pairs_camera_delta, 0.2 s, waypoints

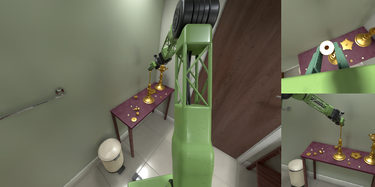R 99 -254 1035, -44 22 87, 80 -35 49, 33. Base. Head -9 35. Camera 1504, 0 -81 -58

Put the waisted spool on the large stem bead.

position x=+0 y=+5 z=+2 grip=-33 | base forward=+0 left=+0 turn_left=+0.0 | head pan=+0.1 tilt=+0.0
